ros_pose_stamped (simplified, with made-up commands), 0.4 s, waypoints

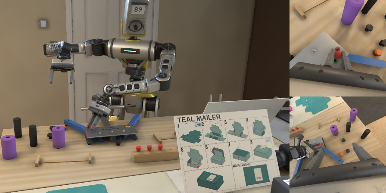R 474 -275 266, 65 17 -74, 26 -97 0, 92. L 543 -87 60, 51 -30 -81, -52 -86 -1, 20. Base. Camera 1948 465 670, -94 -19 -28, -20 98 4
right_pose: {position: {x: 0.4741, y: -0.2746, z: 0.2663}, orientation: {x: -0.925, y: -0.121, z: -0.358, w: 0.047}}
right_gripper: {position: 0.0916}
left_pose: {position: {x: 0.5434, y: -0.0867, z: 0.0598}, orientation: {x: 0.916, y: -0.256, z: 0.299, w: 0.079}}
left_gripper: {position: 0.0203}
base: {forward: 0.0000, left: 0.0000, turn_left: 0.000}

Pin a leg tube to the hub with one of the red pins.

right_pose: {position: {x: 0.4741, y: -0.2746, z: 0.2663}, orientation: {x: -0.925, y: -0.118, z: -0.357, w: 0.050}}
left_pose: {position: {x: 0.5425, y: -0.0864, z: 0.0594}, orientation: {x: 0.920, y: -0.252, z: 0.290, w: 0.079}}
left_gripper: {position: 0.0363}
